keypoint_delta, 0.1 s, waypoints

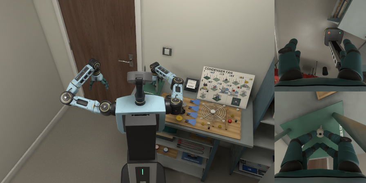R 116 1381 1563, 1 100 8, -61 7 -79, 13, tips 19 -15 130, 19 15 130, -19 5 127, -19 -7 128. L -340 1143 1279, 0 100 0, 100 0 1, 112, tips 19 66 131, 19 -66 131, -19 -66 131, -19 66 131. Base. Camera 1457, -2 69 73, 100 4 0

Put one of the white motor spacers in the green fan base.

R503515505486503480502500501t500509496i500485493m500494497r500506497 L500500500501500500501500500r500500500 B500500500
